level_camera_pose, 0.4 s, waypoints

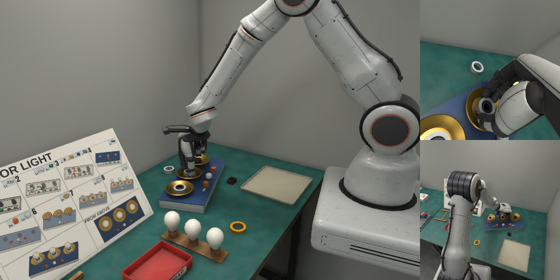R -85 531 1034, -1 100 0, -28 0 96, 32, tips 21 36 177, 33 88 178, 8 91 178, -14 57 86, -30 57 77. Base. Camera 594, 0 37 93, 100 1 0
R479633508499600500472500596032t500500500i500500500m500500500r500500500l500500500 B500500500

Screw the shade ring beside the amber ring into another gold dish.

R479633509500600500547500588017t502520495i498490497m500490496r500501495l500502496
